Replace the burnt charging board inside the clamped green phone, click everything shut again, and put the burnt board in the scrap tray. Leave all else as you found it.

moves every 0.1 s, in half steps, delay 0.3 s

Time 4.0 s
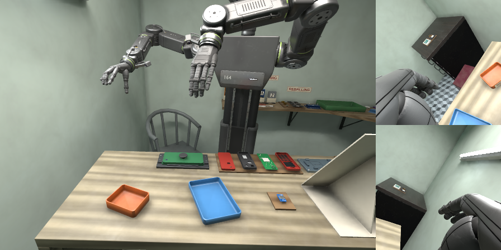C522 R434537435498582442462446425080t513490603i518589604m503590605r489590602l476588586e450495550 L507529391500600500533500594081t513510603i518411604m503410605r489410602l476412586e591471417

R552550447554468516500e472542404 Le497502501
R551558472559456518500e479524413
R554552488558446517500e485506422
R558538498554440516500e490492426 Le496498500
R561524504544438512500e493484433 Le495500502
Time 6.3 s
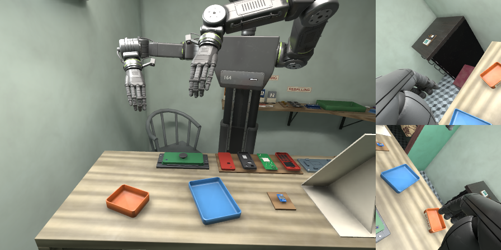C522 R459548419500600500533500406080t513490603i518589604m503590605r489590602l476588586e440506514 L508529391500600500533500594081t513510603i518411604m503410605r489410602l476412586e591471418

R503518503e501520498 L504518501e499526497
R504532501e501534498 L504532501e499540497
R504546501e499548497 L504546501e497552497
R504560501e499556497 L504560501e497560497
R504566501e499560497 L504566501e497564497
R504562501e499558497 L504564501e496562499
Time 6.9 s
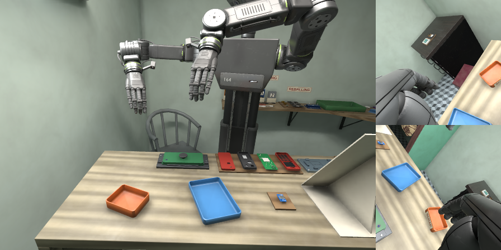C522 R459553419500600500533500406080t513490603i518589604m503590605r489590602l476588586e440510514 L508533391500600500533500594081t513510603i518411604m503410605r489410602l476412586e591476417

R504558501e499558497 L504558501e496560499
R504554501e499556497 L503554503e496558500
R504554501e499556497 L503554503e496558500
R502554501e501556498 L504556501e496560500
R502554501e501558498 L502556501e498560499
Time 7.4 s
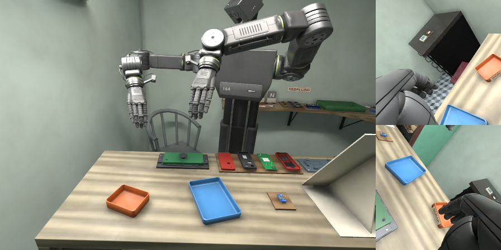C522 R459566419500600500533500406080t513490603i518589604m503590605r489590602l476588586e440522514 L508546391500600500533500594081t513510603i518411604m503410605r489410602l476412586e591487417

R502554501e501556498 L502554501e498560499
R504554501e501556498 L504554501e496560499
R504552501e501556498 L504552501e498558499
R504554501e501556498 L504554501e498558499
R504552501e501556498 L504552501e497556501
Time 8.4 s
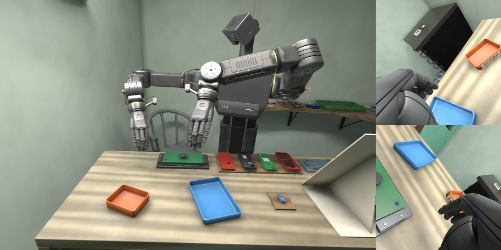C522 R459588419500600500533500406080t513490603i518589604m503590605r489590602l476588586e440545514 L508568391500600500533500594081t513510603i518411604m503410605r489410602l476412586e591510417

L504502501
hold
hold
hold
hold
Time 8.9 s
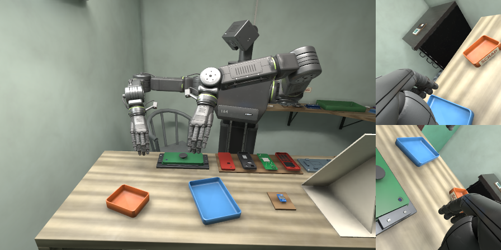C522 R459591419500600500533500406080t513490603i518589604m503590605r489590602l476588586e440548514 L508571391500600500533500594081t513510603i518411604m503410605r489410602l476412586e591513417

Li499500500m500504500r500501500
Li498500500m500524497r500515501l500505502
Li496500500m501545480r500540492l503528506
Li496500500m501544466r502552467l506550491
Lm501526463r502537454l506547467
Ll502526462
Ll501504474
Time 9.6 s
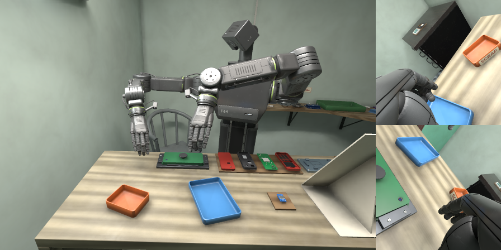C522 R459591419500600500533500406080t513490603i518589604m503590605r489590602l476588586e440548514 L508571391500600500533500594069t513510603i515411604m504447594r489441599l478431591e591513417

Lm500501497l501499492
Lr500500498
Ri499500500m500496500r500499500 Lm500500499l500500499
Ri498500500m500476497r500485501l500495502 Ll500499498
Ri496500500m501455480r500459492l503472506 Ll500500499
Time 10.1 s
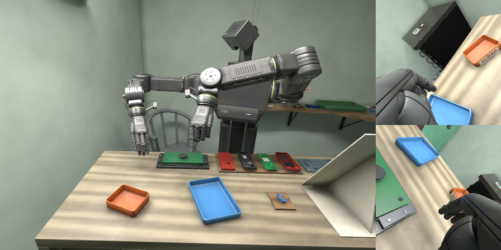C522 R459591419500600500533500406080t513490603i518589604m503590605r489590602l476588586e440548514 L508571391500600500533500594060t513511603i513412604m505464563r491466556l482468552e591513417

Ri496500500m501456466r502448467l506450491 Ll500500499
Rm501474463r502464457l506453467
Rr502486465l502474462
Rl501496474
Rm500499497l501501492
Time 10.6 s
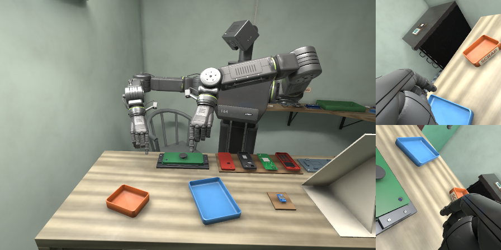C522 R459591419500600500533500406061t513490603i513588604m504539573r491535573l481537577e440548514 L508571391500600500533500594060t513511603i513412604m505463562r491466555l482468550e591513417

Rt500502501i500498501r500500498l500501496 Lt500498501i500502501
Rt500507501i500493499m500500499 L499504508500502500500t500493501i500507499
Rt500510499i500488494r500500499 L496510516500506500500t500490499i500512494
Rt500512494i500487488 L490524533500514500500t500488494i500513488
Ri500489488 L484536549500522500500i500511488
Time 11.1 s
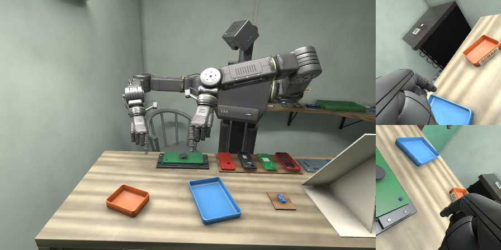C522 R459591419500600500533500406056t513491604i513584605m505536563r492534556l482533550e440548514 L508571391500600500533500594056t513509604i513416605m505463562r491466555l482468550e591513417

Ri500490493 L477552568500532500500i500504494
Ri501490497 L471564583499538502500i500503497
Rt499496489i501490499 L467572592499544502500t499504489i500502499
Rt499500488i502489500 L466574596502544501500t499500488
Rt500508491i501495500 L469568589502542501500e469548492
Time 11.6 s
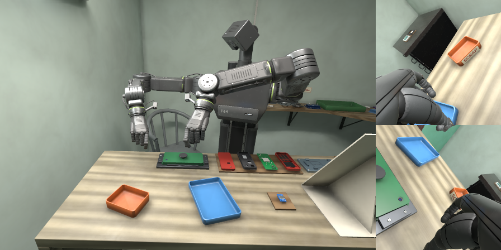C522 R459591419500600500533500406030t514508604i513564592m505537562r492533556l482533550e440548514 L504579401500600500548500588032t514492604i513431592m505463562r491466555l482468550e589516417

Rt501511495i501496500 L473560577502536501500t500496495i500501500e474564484
Rt501511498i500498500 L482548553500524500500t500496497e484566481
Rt501510499 L491536529t500498500i501503500e489556483
Rt501509500 L497524514t500494500i501507498m500500498r500500499l501499498
Rt500503498i501493497m500500499r500500499 Lt500498500i500501500m501500500r500500501l501500500
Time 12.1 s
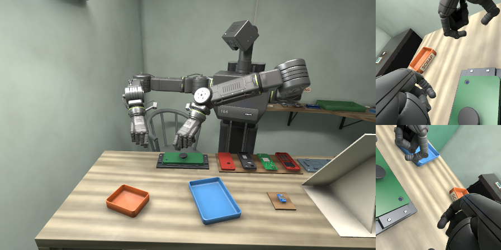C522 R459591419500600500533500406016t514516591i515554592m505537562r492533556l482533550e440548514 L497592417500600500570500572029t513490591i513434592m505463562r491466555l482468550e584525415

Rt500498500i500499500m501500500 Lt500499499i499497500m500500501r500500501
Rt500502500 Lm500500501l500500501
Ri499503501m500500501
Rt500503499i500498499
Rt500501500i500501500r500500501
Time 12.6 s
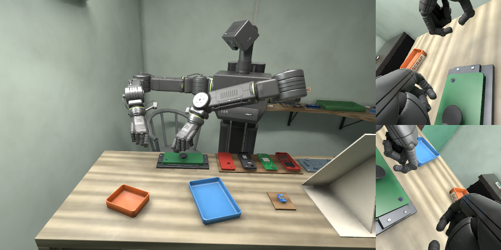C522 R459591419500600500533500406009t514522590i515552591m506537562r492533555l482533550e440548514 L496596419501600500571500571026t513487591i513435591m505463562r491466556l482467550e583529414

hold
L506496502
hold
hold
L504498501
hold
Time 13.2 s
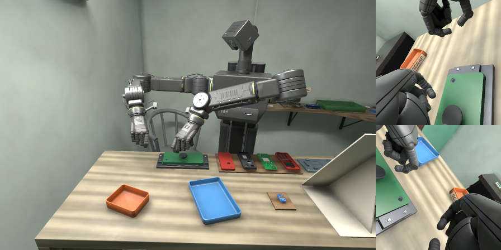C522 R459591419500600500533500406007t514525590i515553591m505536563r492533556l482533550e440548514 L497595419500600500571500571026t513487591i513434591m505463562r491466556l482467550e583529414

hold
L503508503501502503500
L503518503e501528492
L502528505e500540489
L503532503e495546490
L503530503
L502526501
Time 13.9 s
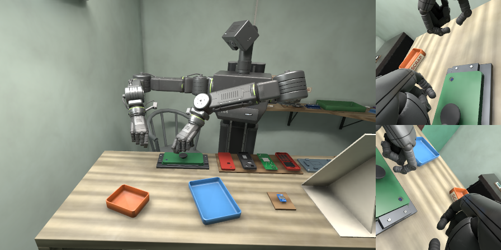C522 R459591419500600500533500406007t514525590i515553591m505536563r492533556l482533550e440548514 L497598419500600500571500570026t513487591i513434591m505463562r491466556l482467550e584532413

L502516501
hold
hold
L504500501
hold
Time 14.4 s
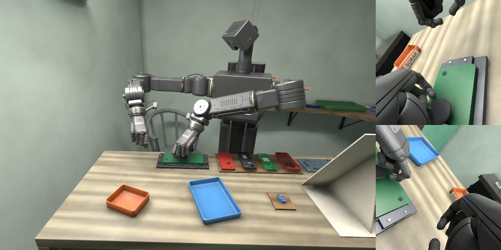C522 R459591419500600500533500406007t514525590i515553591m505536563r492533556l482533550e440548514 L497603419499600500571500570026t513487591i513434591m505463562r491466556l482467550e583537412

hold
Lt501495500i501505500
hold
Li501505500
Li500505500
Lt499504500i500505500
Lt500502500i500501500
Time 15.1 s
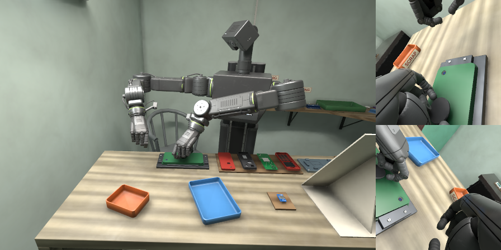C522 R459591419500600500533500406007t514525590i515553591m505536563r492533556l482533550e440548514 L497603419499600500571500570020t514484591i514439591m505463562r491466556l482467550e583537411

Lt500496499i501504499m500500499r500500499l500500499
Lt501489497i502509496m500500497r500500497l501500498
Lt501487497i502512495
Lm500500497l501500498
Lt501486496i502513495m500500497r500500498l501500498
Lt501490497i501510497r500500498
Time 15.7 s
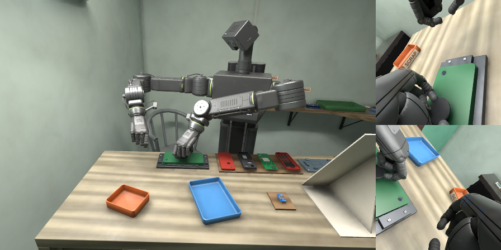C522 R459591419500600500533500406007t514525590i515553591m505536563r492533556l482533550e440548514 L497603419499600500571500570017t514482590i515443591m505463560r491466553l482467549e583537411

Lt501494498i501507498m500500497r500500498l500500498
Lt501498500i501505499r500499498
L502502501m500499500r500499499l500499499
L502498501
L502496501t500498499m500500502r500500501l500500501
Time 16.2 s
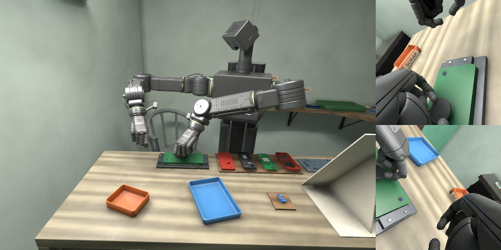C522 R459591420500600500533500406007t514525590i515553591m505536563r492533556l482533550e440548514 L497602419499600500571500570016t514481590i514443591m505463556r492466550l482467546e583537411

L502492501
L502490501
L502488501
L504486501
L504486501
L504484501
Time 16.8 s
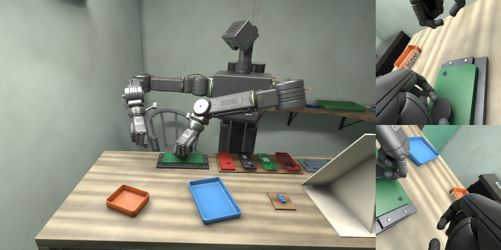C522 R459591419500600500533500406007t514525590i515553591m505536563r492533556l482533550e440548514 L497602419500600500571500570016t514481591i515443592m505463558r492466551l482467547e583536412

L503482503
L503492503
L502494501
hold
L502494501
L504492501
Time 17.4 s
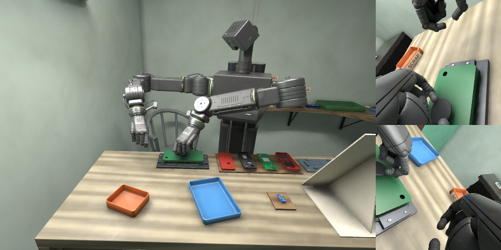C522 R459591420500600500533500406007t514525590i515553591m505536563r492533556l482533550e440548514 L497599419499600500571500570016t514481591i515443592m505463558r492466551l482467547e584535412

L504492501
hold
L502496501
hold
hold
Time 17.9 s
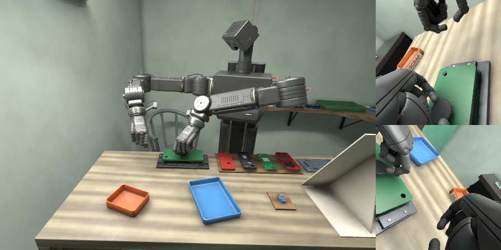C522 R459591419500600500533500406007t514525590i515553591m505536563r492533556l482533550e440548514 L497598419499600500571500570016t514481591i515443592m505463558r492466551l482467547e584534412

hold
L502488501
L499478497
L488470476
L473472452
L455480421m500500501e480538501
L442488399e470572501
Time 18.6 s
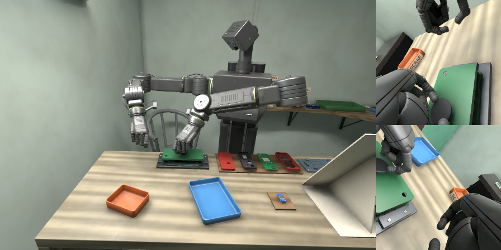C522 R459591419500600500533500406007t514525590i515553591m505536563r492533556l482533550e440548514 L496596419499600500571500570016t514481591i515443592m505463558r492466551l482467547e584533412

L436496386497500501500e457594507
L437506382497500501500e445582520
L448528399
L460548423
L476558455
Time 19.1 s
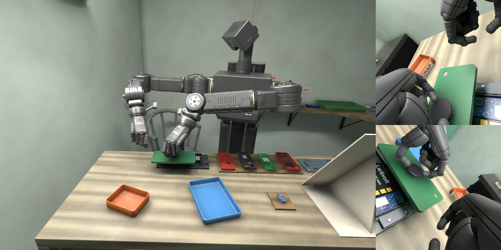C522 R459591419500600500533500406007t514525590i515553591m505536563r492533556l482533550e440548514 L486593401500600500572500570016t514481591i515443592m505463558r492466551l482467547e578545413

L489556479
L498544493
L501530498
L502518501
hold
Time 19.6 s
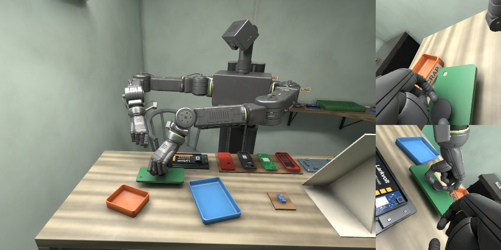C522 R459591419500600500533500406007t514525590i515553591m505536563r492533556l482533550e440548514 L479602389500600500572500570016t514481591i515443592m505463558r492466551l482467547e571553417

hold
hold
hold
Lt500499500i500503499
Lt500500501i500501500
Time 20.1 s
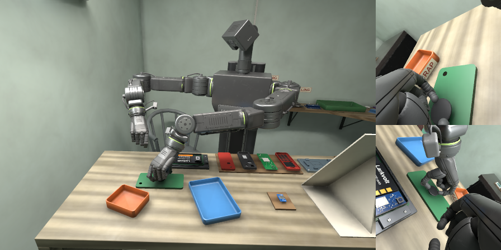C522 R459591419500600500533500406007t514525590i515553591m505536563r492533556l482533550e440548514 L478606389499600500572501570016t514481591i514443592m505463558r492466551l482467547e570554418

Lt500501500i500499500
Lt500502500i500498500
Lt500503500i500497500
Lt500504500i500497500
Lt498507500i499493500m500500501r500500502l500500501
Lt499506499i499494499m500500503
Lt500502499r500501502l501501502
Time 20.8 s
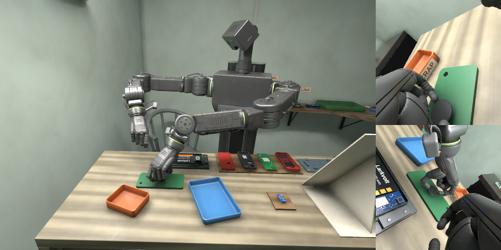C522 R459591419500600500533500406007t514525590i515553591m505536563r492533556l482533550e440548514 L478606389499600500572501570020t514484591i514440592m505463558r492466551l482467547e570554418

Lt501499500m500500502r500500502l501501502
Lm500500501l500500501
Lm500500501r500500502l500500501
Lr500500501
Ll500500501
L504492501
L503482503
L507460505
